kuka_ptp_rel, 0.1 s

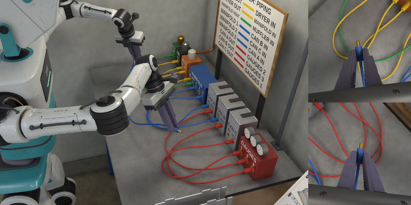R joints 102 19 -100 89 -101 90 -68, 557 -111 1021, 34 -22 -92, -67 -74 -7, 14. L joints 102 67 -98 108 73 -91 99, 493 413 1021, 26 29 -92, 84 -53 7, 14. Torso joints 395. Base. Camera 346 -976 1815, 13 78 -61, 99 -16 0

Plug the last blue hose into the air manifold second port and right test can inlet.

R: PTP_REL {A1 0.25, A2 0.26, A3 0.09, A4 0.81, A5 0.01, A6 0.20, A7 0.51}
R: GRIP(0.4)
L: PTP_REL {A1 0.21, A2 0.44, A3 0.11, A4 0.72, A5 -0.01, A6 -0.22, A7 0.22}
L: GRIP(0.0)
SET_base({forward 21.3, left 0.0, turn_left 0.05})
